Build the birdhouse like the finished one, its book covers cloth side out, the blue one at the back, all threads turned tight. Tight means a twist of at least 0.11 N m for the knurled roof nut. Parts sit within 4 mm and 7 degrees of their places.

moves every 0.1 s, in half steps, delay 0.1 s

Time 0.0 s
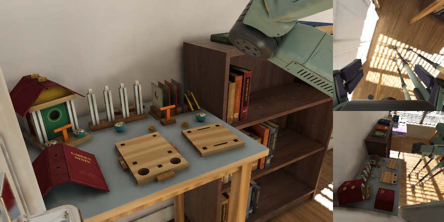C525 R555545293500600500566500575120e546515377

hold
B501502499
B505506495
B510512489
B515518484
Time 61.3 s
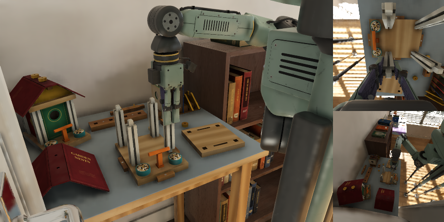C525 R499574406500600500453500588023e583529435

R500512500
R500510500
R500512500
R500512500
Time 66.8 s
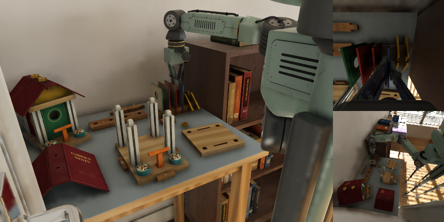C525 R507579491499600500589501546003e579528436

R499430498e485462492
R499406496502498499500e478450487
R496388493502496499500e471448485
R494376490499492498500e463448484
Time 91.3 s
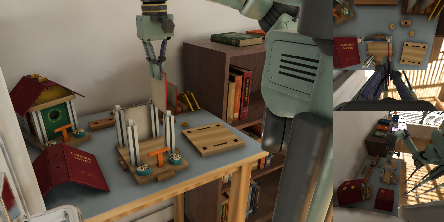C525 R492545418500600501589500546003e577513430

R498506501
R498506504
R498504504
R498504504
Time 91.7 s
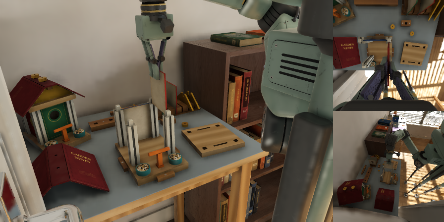C525 R492545418500600501589500546003e577513430

R498506504
R501506504
hold
R503504503
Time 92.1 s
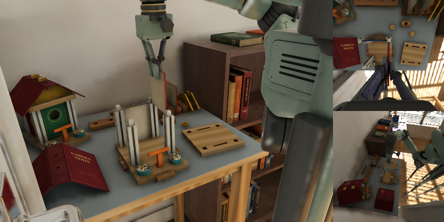C525 R492545418500600501589500546003e577513430

hold
R503504503
hold
R503506500
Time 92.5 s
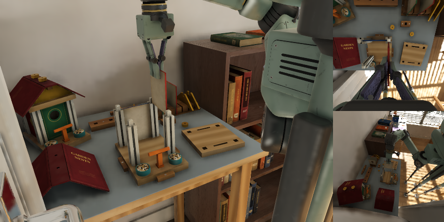C525 R493545419500600500589500546003e577514430

R503504500
R504504502
R503504500
R503504497
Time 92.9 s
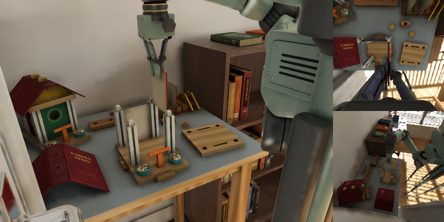C525 R493545419500600500589500546003e578514430

hold
R502504499
R502504499
R500506497
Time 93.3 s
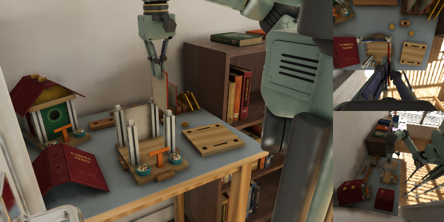C525 R493545418500600501589500546003e578514430

hold
hold
R501504502
hold
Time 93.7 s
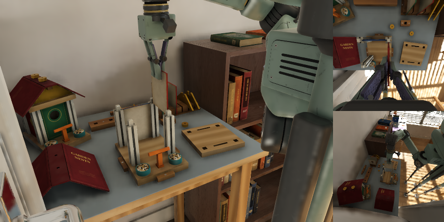C525 R493545418499600501589500546003e578514430

hold
R500506500
R500506497
R499506496
R496504498
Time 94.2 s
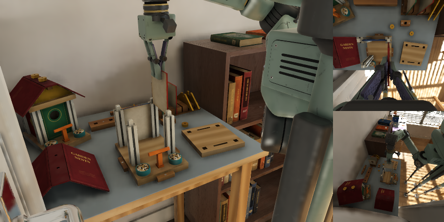C525 R493545418499600501589500546003e578514430

hold
R498504501
R498506501
R500506503
R500504503499502498500
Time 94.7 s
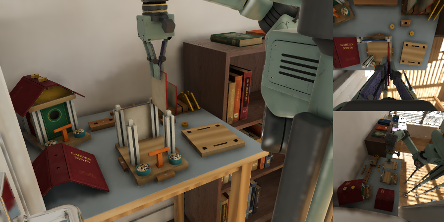C525 R493545418500600501589500546003e577514430

R500504500
R500506500499500498500
R498506501500494500500
R500504503
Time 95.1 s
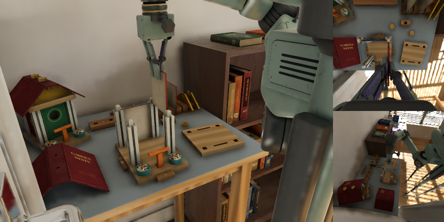C525 R493545418500600501589500546003e577514430

R500504500499498498500
R500504500499504498500
R500506500499506498500
hold
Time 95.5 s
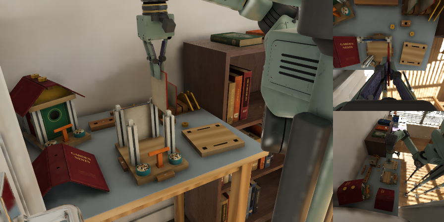C525 R493545418500600501588500547003e577514431

R500504500499496498500
R500504500499492498500
R500504500500496500500
R500506500500504500500
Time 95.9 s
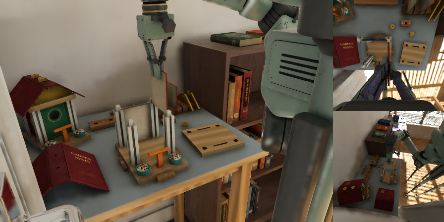C525 R493545418500600501588500548003e577514431

R499504498499508498500
R499504498499504498500
R497506500499496498500
R498504501499492498500
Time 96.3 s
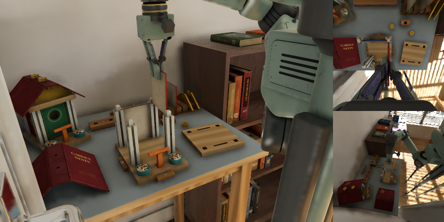C525 R493545418500600501589500545003e577514431

hold
R498506501498502501500
R498506501498508501500
hold
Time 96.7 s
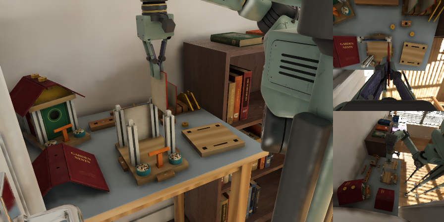C525 R493545418499600501589500546003e577514431

R500504500499498498500
R501504502499494498500
R500504503499494498500
R501506502499500498500
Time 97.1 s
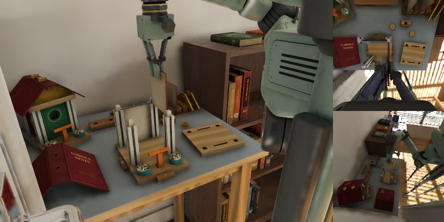C525 R493545418500600501588500547003e577514431

R502506499499506498500
R502504499500506500500
hold
R500504500499496498500
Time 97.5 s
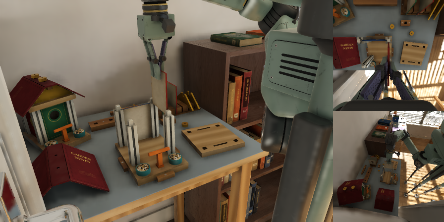C525 R493545418499600501589500545003e578514431

R500504497499492498500
R500506497499496498500
R497502500500504500500
R498502501
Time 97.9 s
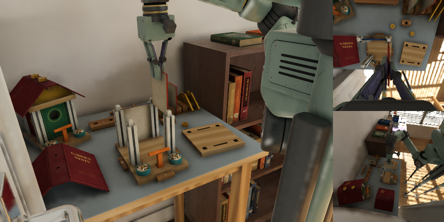C525 R493546418500600500588500547003e577515431

R498502501
R500504500
R500504500499500498500
R500506500
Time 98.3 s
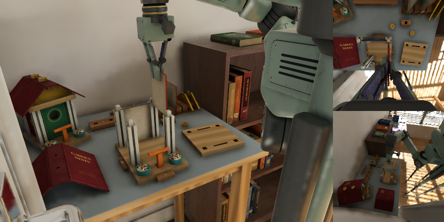C525 R493547418500600500589500546003e577515431

hold
R500504500
R500504500
R500506500
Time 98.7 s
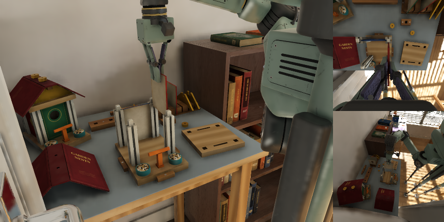C525 R493548418501600500589500546003e577515431

R500504500499500498500
R500504500
R500504500
R500506500
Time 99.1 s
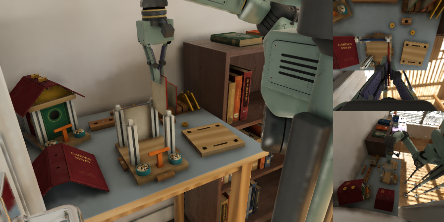C525 R493549418501600499589499546003e577516432

hold
R500504500
R500504500499500498500
R500506500
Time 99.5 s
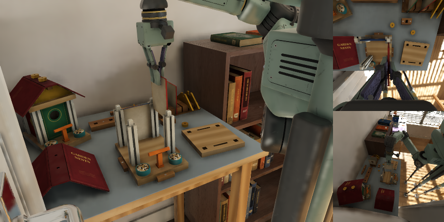C525 R493550418501600499589499546003e577516432

hold
R502504499
R502504499
R500504500
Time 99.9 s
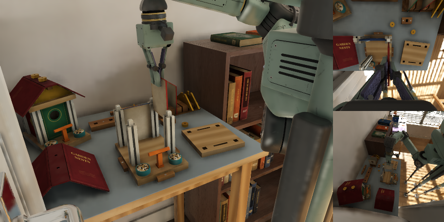C525 R493551418502600499589499546003e577517432

R498504501
R500506500499500498500
hold
R500504500
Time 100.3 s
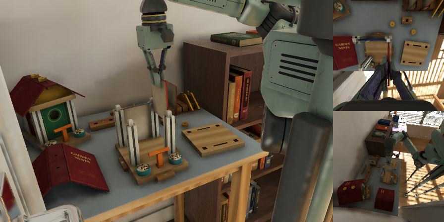C525 R493552418502600498589499546003e577517432

R500504500
R500506500
hold
R500504500
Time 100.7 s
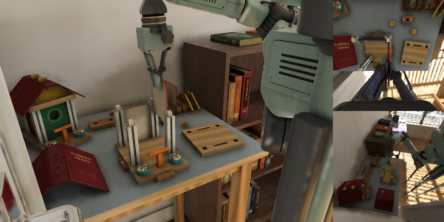C525 R493553418503600498589499546003e577518433

R500504500499500498500
R500506500
R500506500
hold
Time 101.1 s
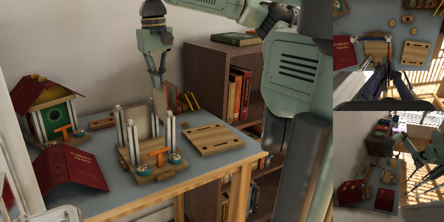C525 R493554418503600497589498546003e577518433

R500504500
R500504500
R500504500
R500504500499500498500
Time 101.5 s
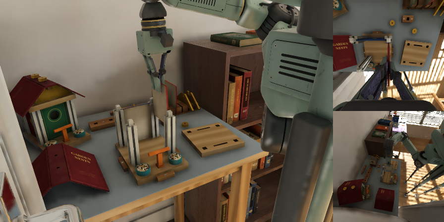C525 R493555418503600497589498546003e577519433

R500506500
hold
R500504500
R502504499
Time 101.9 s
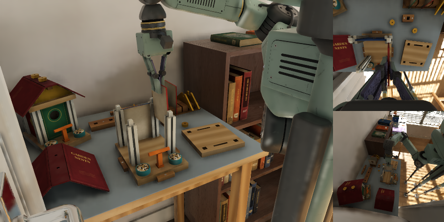C525 R493556418504600497589498546003e576519433

R500504500
R500504500
R500504500499502498500
R500504500
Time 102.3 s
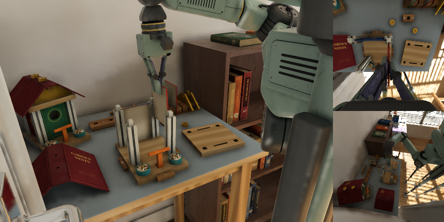C525 R493557418504600497589498546003e577520433

R500504500
R500506500
hold
R502504499
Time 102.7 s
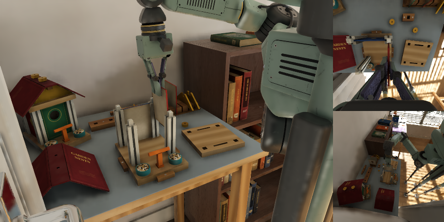C525 R493558418504600497589498545003e576520434

R502504499
R500506500
hold
R500504500
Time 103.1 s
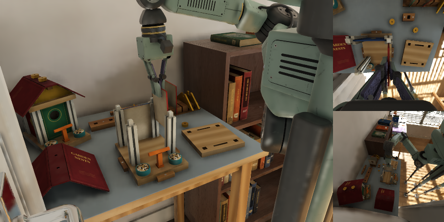C525 R493559418504600497589498545003e577520434

R500504500
R500504500
R500504500
R502506499
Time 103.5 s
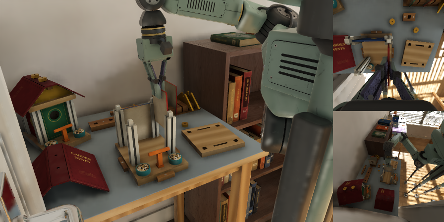C525 R493559418504600496589498545003e577521434

hold
R500504500
R500504500
R500504500500500500500
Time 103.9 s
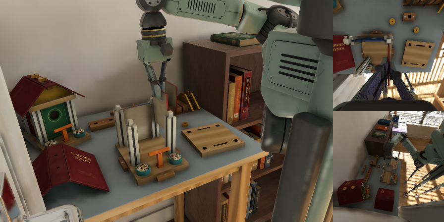C525 R493560418504600497589498545003e577521434

R500504500
hold
R500502500
R500504500
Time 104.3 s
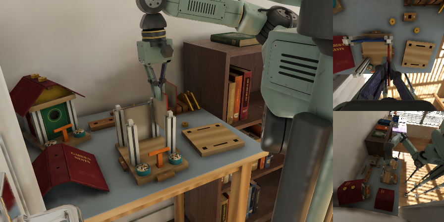C525 R493561418504600497589498545003e577522434

R500504500
R500504500500500500500
R500504500
R500504500
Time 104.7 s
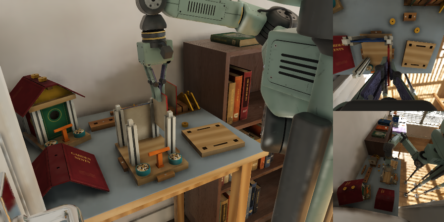C525 R493562418504600497589498545003e577522434

R500504500
R500504500
R500504500
hold
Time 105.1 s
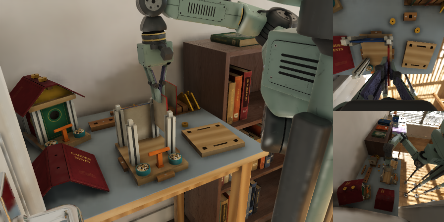C525 R493563418504600497589498545003e577523435

hold
R502504499
R502522499
R500540500
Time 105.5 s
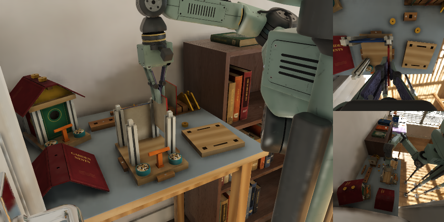C525 R493564418503600497589498545003e577524435

R500548500
R500546500
R502536499
R502524499
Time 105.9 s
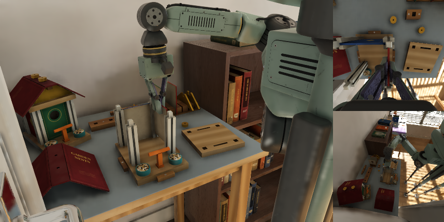C525 R493573418503600498589498545003e578528436

hold
R502504499
hold
hold
hold
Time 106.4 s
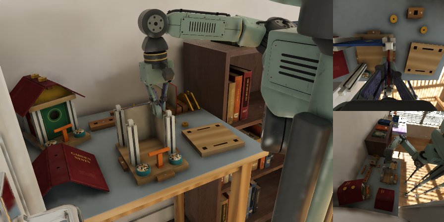C525 R493575418503600498589498545003e578529436

R500502500499500498513
hold
R500500500
R500492500
R500470500e498482494
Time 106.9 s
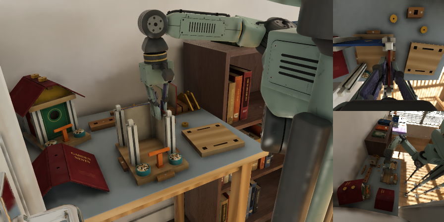C525 R493575418503600498589498545016e578529436

R500446506e498472491
R502432527e501472492
R507430557e503478492
R512458590500498500500e510498497
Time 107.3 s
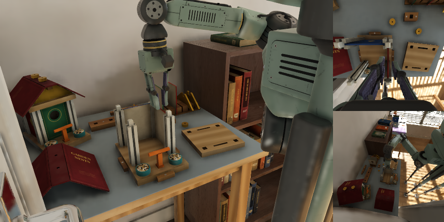C525 R493565420503600498589498545019e578524435

R512486616e510514502
R513508629501500502500e513500497
R514514630e509492495
R516516629504500502500e498502501
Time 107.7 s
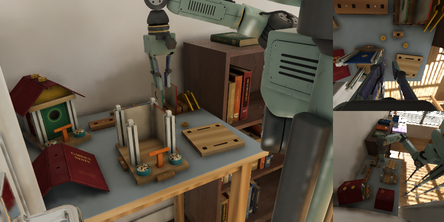C525 R495560443503600497589499546019e580524435

R514520627e487516509
R513522629e478518511
R513522623504498502500e472520513
R513530605e474520512
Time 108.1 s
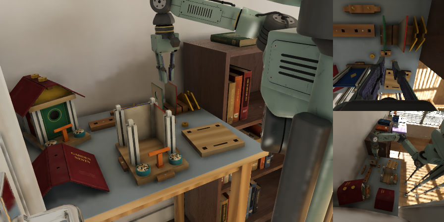C525 R499564473502600497589500546019e575527437

R511540583e479522510
R505552549e492526509
R500554516503500500500e508528506
R498544501e511522504
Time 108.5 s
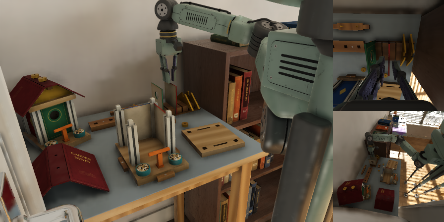C525 R501573487501600498588500547019e573533439

R500530500e507514502
R499514498e503504500
hold
hold
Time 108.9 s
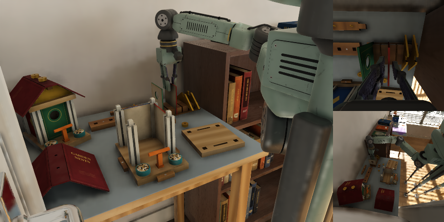C525 R500578487501600499588499547019e574534439

hold
hold
R501500502500500500481
R503500503500502500500
hold
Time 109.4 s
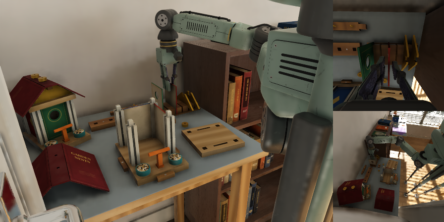C525 R500578487501600499588499547016e574534439

hold
hold
hold
hold
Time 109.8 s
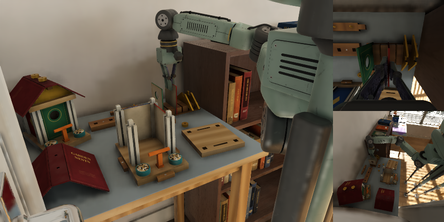C525 R501578487501600499589500546003e574534439

R502496499
R502474499
R499446498500498500500
R496418493500490500500
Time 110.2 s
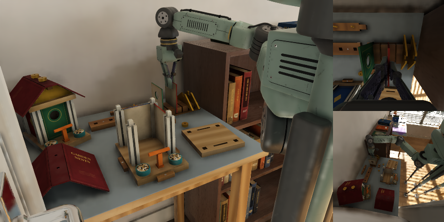C525 R501573487501600499589500546003e573532438

R493398482500482500500e480448489
R488386471500468500500e476440484
R483386459500454500500e474444482
R478412440500436500500
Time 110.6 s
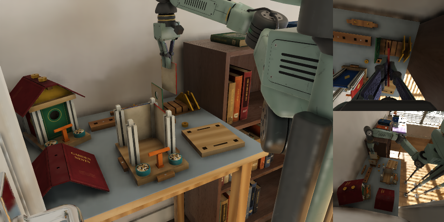C525 R498550481500600499576500565003e569521435

R470440425500420500500
R468466420500412500500e495492497
R469482421499412498500e494498500
R469488418499410498500e496494498
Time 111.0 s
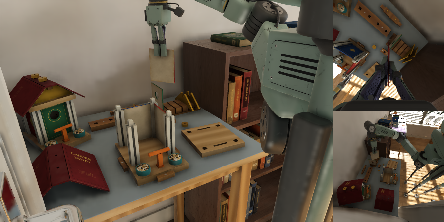C525 R493541467501600500533499595003e568518434

R468488417498410501500e498486494
R468488420498412501500e490488495
R467486418498410501500e480500501
R468488420499410498500e473506505
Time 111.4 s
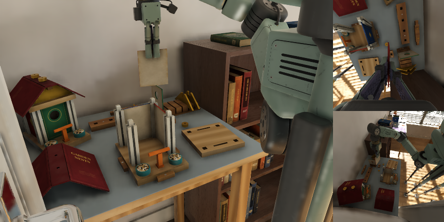C525 R486538450500600501467499594003e566516434

R469490421499412498500e471502503
R469490418497412500500e472498501
R468492417498410501500e467496499
R469496421498412501500e463500500
